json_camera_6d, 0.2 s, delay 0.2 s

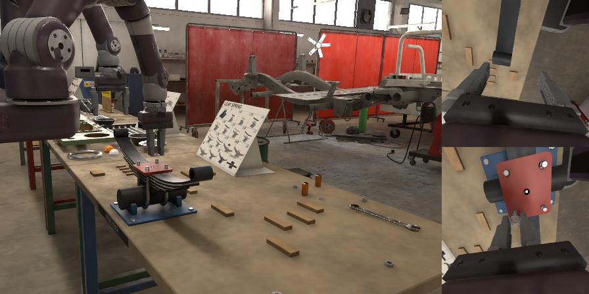R -198 14 1180, -2 98 20, -86 9 -51, 21. L -383 -123 1343, -2 98 20, -85 9 -52, 94. Base. Camera 425, 2 -98 -20
{"right": {"position": [-0.198, 0.014, 1.180], "rotation": [0.517, 0.183, -0.836, -0.856, 0.088, -0.510], "gripper": 0.021}, "left": {"position": [-0.383, -0.123, 1.343], "rotation": [0.523, 0.181, -0.833, -0.852, 0.086, -0.516], "gripper": 0.094}, "base": [0.000, 0.000, 0.000]}

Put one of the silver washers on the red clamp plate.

{"right": {"position": [-0.195, 0.022, 1.176], "rotation": [0.517, 0.194, -0.834, -0.856, 0.093, -0.509], "gripper": 0.018}, "left": {"position": [-0.382, -0.123, 1.343], "rotation": [0.523, 0.182, -0.833, -0.852, 0.086, -0.516], "gripper": 0.094}, "base": [0.000, 0.000, 0.000]}
